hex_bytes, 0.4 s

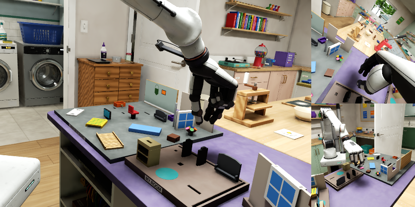R 173 238 773, 3 100 2, 82 -4 57, 22, tips 21 45 176, 34 88 178, 9 88 178, -14 57 94, -30 56 84. Base. Camera 378, 2 26 96, 100 -10 0

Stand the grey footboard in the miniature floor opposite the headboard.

C7C91A7C78097F37C1D69800800800800800800800800800800800800800800800800800800
